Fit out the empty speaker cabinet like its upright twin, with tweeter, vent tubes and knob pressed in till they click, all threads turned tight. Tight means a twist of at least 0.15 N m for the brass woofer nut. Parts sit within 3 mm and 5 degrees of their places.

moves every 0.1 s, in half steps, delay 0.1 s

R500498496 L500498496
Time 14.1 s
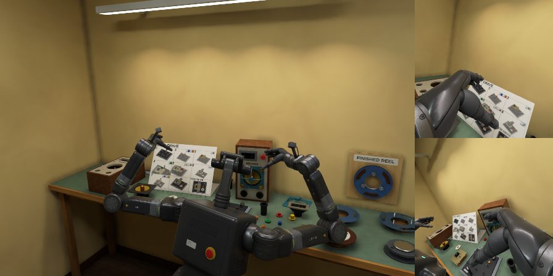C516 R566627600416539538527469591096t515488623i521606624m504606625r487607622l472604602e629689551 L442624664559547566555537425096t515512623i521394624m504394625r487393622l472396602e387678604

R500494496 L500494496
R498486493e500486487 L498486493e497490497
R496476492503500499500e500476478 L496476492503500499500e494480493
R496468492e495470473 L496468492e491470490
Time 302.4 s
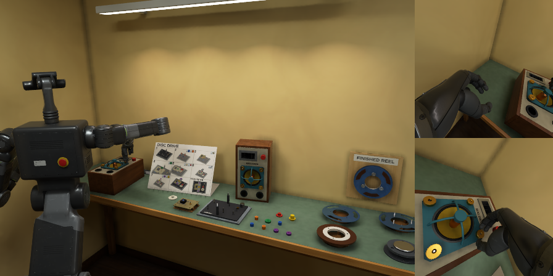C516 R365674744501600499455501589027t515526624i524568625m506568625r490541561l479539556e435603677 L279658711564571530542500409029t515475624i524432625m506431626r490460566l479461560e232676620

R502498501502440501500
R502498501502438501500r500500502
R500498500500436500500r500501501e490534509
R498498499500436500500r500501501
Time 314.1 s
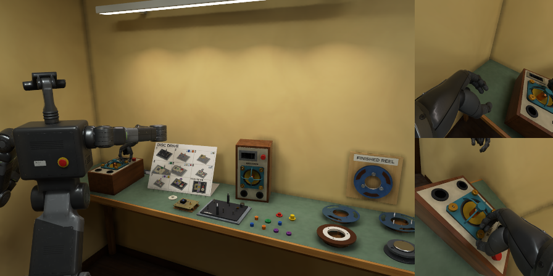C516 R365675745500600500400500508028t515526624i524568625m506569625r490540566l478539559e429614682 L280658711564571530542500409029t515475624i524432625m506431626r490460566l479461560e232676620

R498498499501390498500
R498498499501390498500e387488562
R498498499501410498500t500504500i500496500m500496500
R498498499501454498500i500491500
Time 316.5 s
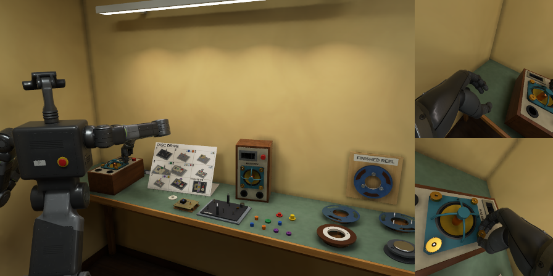C516 R364676745500600499456501590014t515533624i524562626m506562626r490541557l479541552e435605677 L279659711564571530542500409029t515475624i524432625m506431626r490460566l479461560e232676620

R498496499500598500500t501510496i498492497m500493497r500502499e457516540
R498496499500606500500t501512496i498491497
R500496500500614500500t501510497i498492498m500495498e425516557
R500496500500616500500t501508498i498494498m501496498
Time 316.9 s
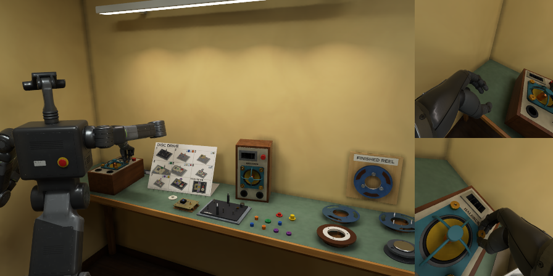C516 R364676745499600499523501597014t515533624i525561625m506561625r490543556l478542551e427609684 L279658711564571530542500409029t515475624i524432625m506431626r490460566l479461560e232676620

R501496498501592498500
R499496497501548498500t501510497
hold
Rt502509497
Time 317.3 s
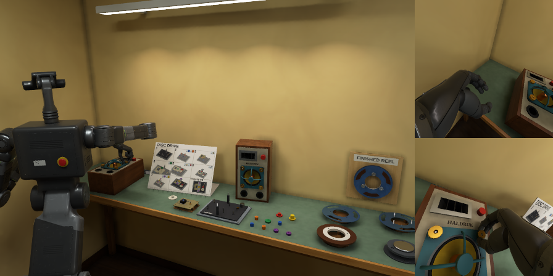C516 R364676745500600500576500565014t515532624i524561625m506562625r490543556l478542551e414613692 L279659711564571530542500409029t515475624i524432625m506431626r490460566l479461560e232676620

hold
R501494498t501505499i499497499m500498499
R501492498t499500500i500499500m500500501e502492501
R501490498500492500500t499499500i500501500m500501500e507488498
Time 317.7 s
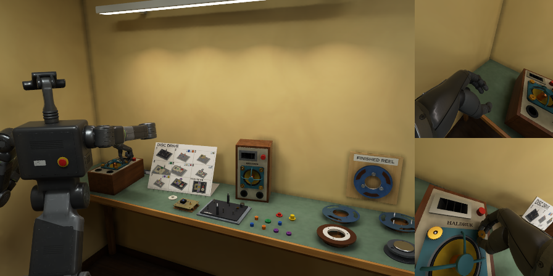C516 R364676745500600500576500565015t515532624i524561625m506562625r490543556l478542551e414613692 L279658711564571530542500409029t515475624i524432625m506431626r490460566l479461560e232676620

R501490498500478500500t500499500i500502500m500502500e518488492
R501492496500450500500t500498500i500502500m500502499e537484480
R501496496500418500500t500497500i500503500m500503500e561480463
R501498496500398500500t500496500i500505500m500504500r500499504l500499503
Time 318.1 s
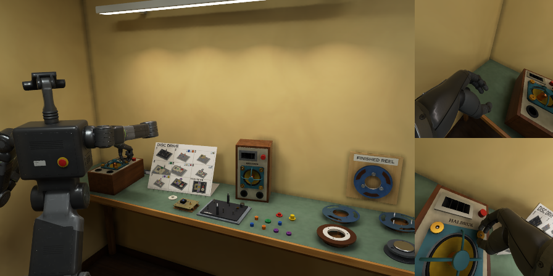C516 R364675745500600500563500578019t515530624i524563625m506564625r490543556l478542551e418610690 L279658711564571530542500409029t515475624i524432625m506431626r490460566l479461560e232676620

R503498497500392500500
R503498497500396500500t500498500r500498507l501498506
R503498499500404500500m500501500l500499503e545476459
R501498498500412500500r500501503l500500503
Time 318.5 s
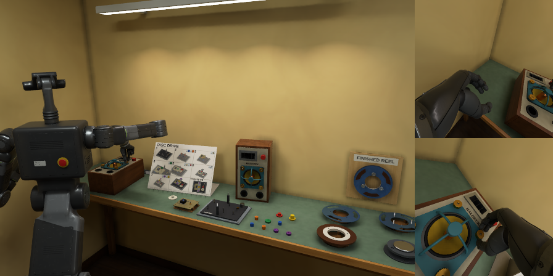C516 R365675744500600499492501600027t515526624i524568625m506568625r490542560l478540554e432607680 L279658711564571530542500409029t515475624i524432625m506431626r490460566l479461560e232676620

R500498500502422501500r500500502l500500502e514476486
R499498502501432503500r500500502
R501498503499438502500r500499503
R502500501500438500500r500499501l501500501
